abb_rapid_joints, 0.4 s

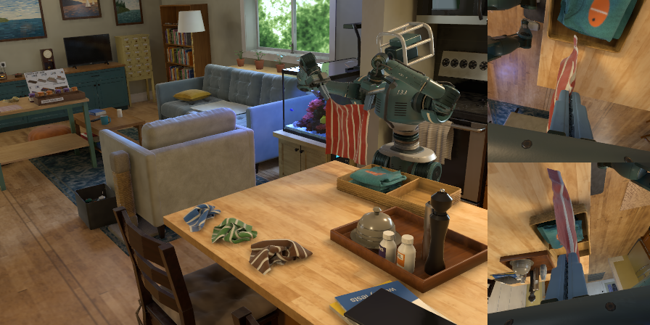R joints 103 47 -69 94 125 -89 -33, 438 -126 352, 0 61 -79, -100 -1 -1, 2. L joints 110 35 -74 89 115 -103 -26, 442 111 344, 1 -27 -96, 100 0 1, 3. Torso joints 458. Base. Camera 2107 1427 843, -56 -76 -33, -79 61 -5
T_ROB_R: MoveAbsJ [103.4,47.4,-68.6,94.3,125.2,-88.8,-32.9], vmax, fine, tool0;
T_ROB_R: g_MoveTo 1.9;
T_ROB_L: MoveAbsJ [110.4,34.5,-73.7,89.0,115.3,-103.3,-26.0], vmax, fine, tool0;
T_ROB_L: g_MoveTo 2.5;
Set_torso [457.8];
Set_base [0.0,0.0,0.0];

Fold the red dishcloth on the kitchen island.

T_ROB_R: MoveAbsJ [103.4,47.5,-68.5,94.4,125.2,-88.8,-32.9], vmax, fine, tool0;
T_ROB_R: g_MoveTo 3.0;
T_ROB_L: MoveAbsJ [110.4,34.5,-73.7,89.1,115.3,-103.3,-25.9], vmax, fine, tool0;
T_ROB_L: g_MoveTo 3.2;
Set_base [-3.5,-17.1,1.2];
